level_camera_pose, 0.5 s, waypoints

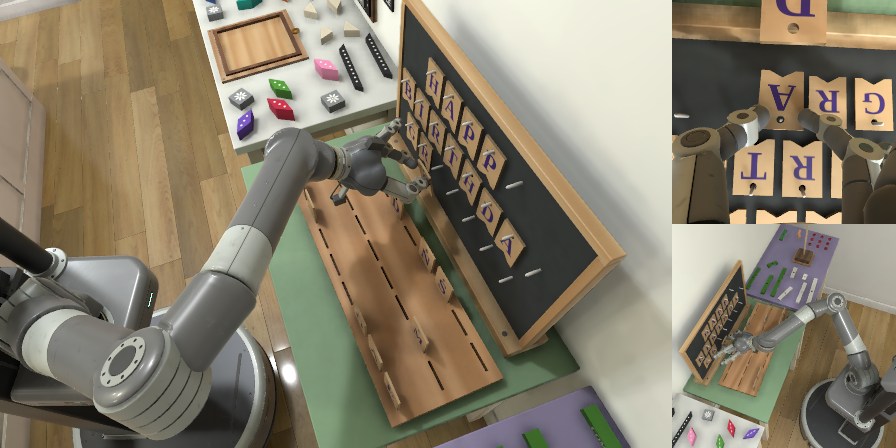R 101 701 551, 80 54 27, -32 0 95, 29, tips 0 -28 176, 30 117 163, 0 25 178, -30 117 164. Base. Camera 851, -7 85 53, 100 8 0
R525675388580554527468500595029t500500500i500500500m500500500r500500500 B500500500

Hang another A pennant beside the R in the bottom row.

R529675389579555527468500595026t500501500m500499500r500503497
